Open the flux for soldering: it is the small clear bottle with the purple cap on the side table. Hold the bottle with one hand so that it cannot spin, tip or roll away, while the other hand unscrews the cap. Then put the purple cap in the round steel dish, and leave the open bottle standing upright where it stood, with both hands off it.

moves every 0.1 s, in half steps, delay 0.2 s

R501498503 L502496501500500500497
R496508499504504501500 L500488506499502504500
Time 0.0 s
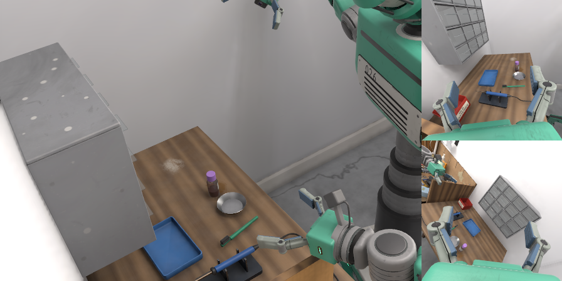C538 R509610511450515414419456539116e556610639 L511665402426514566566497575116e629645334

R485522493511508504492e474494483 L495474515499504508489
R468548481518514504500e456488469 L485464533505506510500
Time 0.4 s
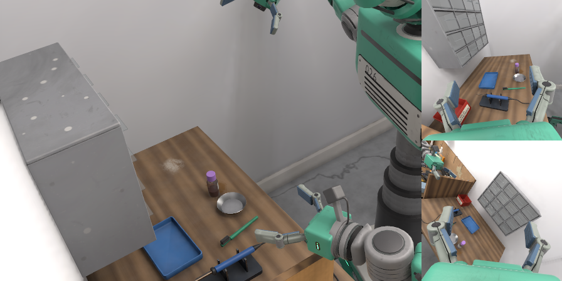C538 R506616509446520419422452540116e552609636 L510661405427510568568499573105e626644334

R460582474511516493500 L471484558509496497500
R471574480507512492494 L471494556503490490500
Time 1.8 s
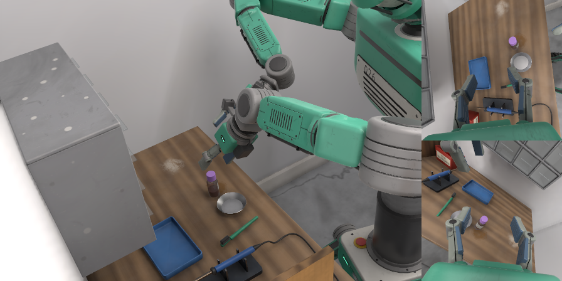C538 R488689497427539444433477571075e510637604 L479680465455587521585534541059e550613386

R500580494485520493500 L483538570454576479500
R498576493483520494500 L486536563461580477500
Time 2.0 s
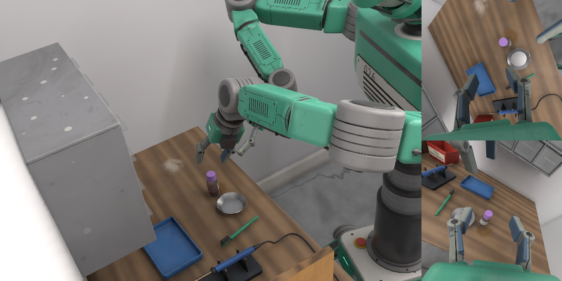C538 R488696496425539446436481575070e509642602 L477684472464592516592533519053e546614392

R496572492482520496500 L488534551470578476500
R494564492481520500500 L491532541477576474500
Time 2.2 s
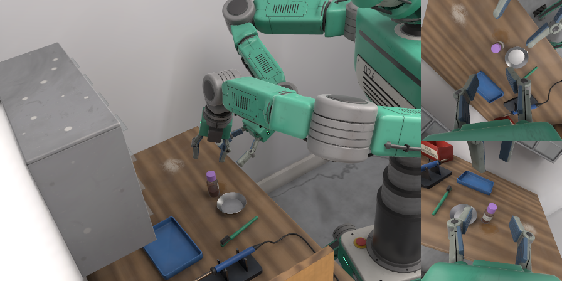C538 R488706496421537450443489582070e506655597 L475689481478597508595523480053e538621410

R494552494483516501500 L495528528483566475500
R496534494489512501500 L499518515489546482500
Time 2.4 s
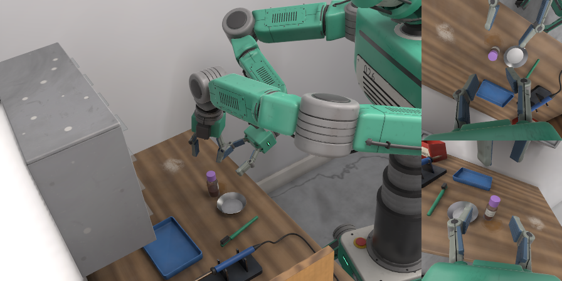C538 R487712495419535453448494585070e506659595 L473691485487599505590514460053e536624415

R497516497493508502500 L503508505495526490500
L504500499499512496500
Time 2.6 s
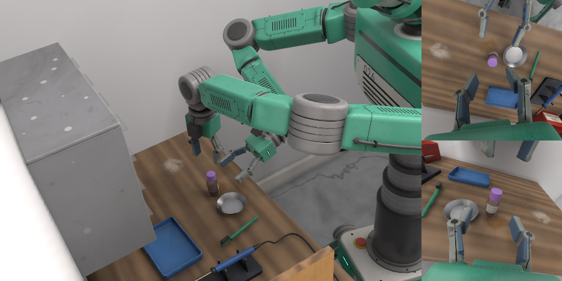C538 R486718495416532456453499588070e506668591 L473695488498600500578501438053e534632427

R503498497500500500500
R503496499
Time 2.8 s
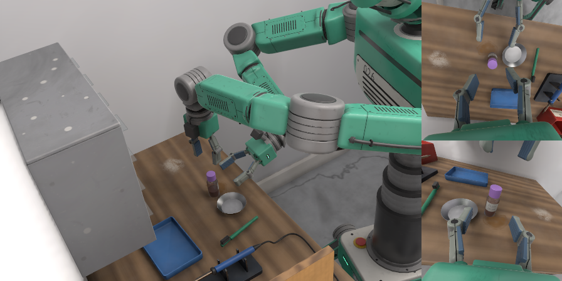C538 R486719495415530457455500589070e506669591 L473696488501600500575499434053e534633429

hold
hold
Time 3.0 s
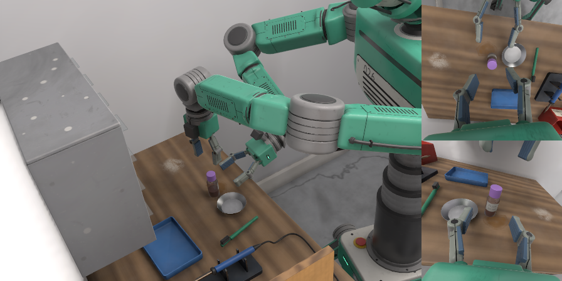C538 R486719494415531457455500589070e506669591 L473695488501600500575499434053e534633428

hold
R503494497 L503494497
L504494495
hold
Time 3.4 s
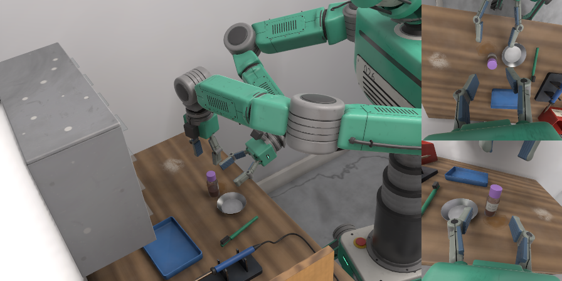C538 R486719495415531457455500589070e506669591 L473695488501600500575500434053e534633428

hold
hold
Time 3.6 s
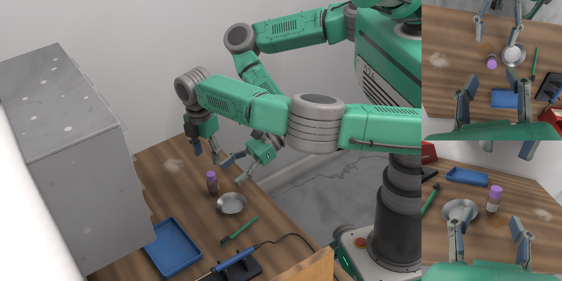C538 R486719494415531457454500589070e506669591 L473695487500600500575500434053e534633428

R495500496 L504502499499516502497
R488502492 L503508499499536502495
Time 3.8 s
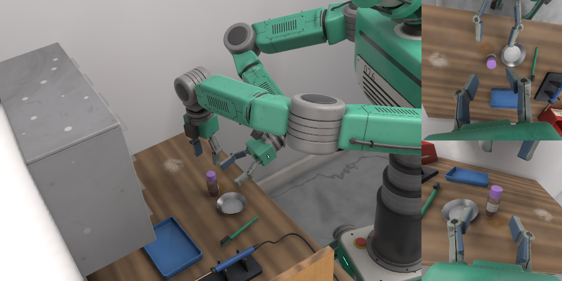C538 R486719494415531457454500589070e506669591 L473695487500600500575500434053e534633428

R477504486 L503516499500558500500
R472506482 L501522498500574500496
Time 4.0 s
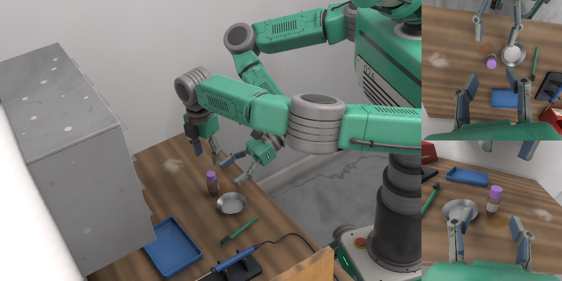C538 R485719494415531457455500589070e506669590 L473696488500600500570500428053e534633428

R466508481 L503526499500582500500
R466510481500500500489 L503526499500582500500
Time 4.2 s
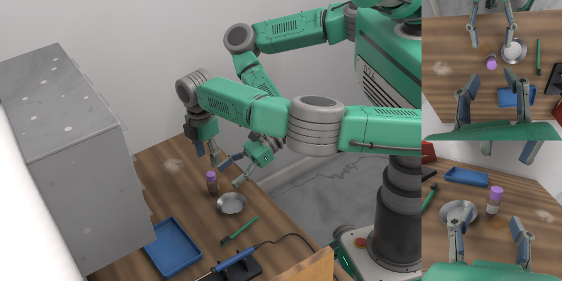C538 R483720493415531457454500589070e506669590 L473697488500600500558500418048e533634428

R468510481 L503522499500578500500
R471508484500500500483 L503518499500570500497
